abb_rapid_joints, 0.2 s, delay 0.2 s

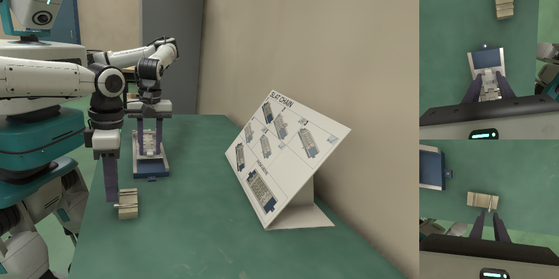R joints 109 42 -104 109 -77 84 -146, 426 -167 65, 0 1 -100, 52 -85 0, 24. L joints 109 29 -103 111 -75 81 21, 392 83 60, 0 0 -100, -85 -52 1, 41. Torso joints 349. Base. Camera 743 -598 418, -20 91 -37, 96 25 9
T_ROB_R: MoveAbsJ [109.1,41.6,-104.0,109.3,-76.8,84.1,-146.0], vmax, fine, tool0;
T_ROB_R: g_MoveTo 24.4;
T_ROB_L: MoveAbsJ [108.8,28.5,-102.6,110.6,-75.4,81.1,20.5], vmax, fine, tool0;
T_ROB_L: g_MoveTo 41.3;
Set_torso [348.8];
Set_base [0.0,0.0,0.0];

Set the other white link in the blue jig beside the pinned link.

T_ROB_R: MoveAbsJ [109.0,41.4,-104.1,109.4,-77.1,84.0,-145.7], vmax, fine, tool0;
T_ROB_L: MoveAbsJ [108.7,28.8,-102.7,110.8,-75.6,81.0,20.4], vmax, fine, tool0;
T_ROB_L: g_MoveTo 31.5;
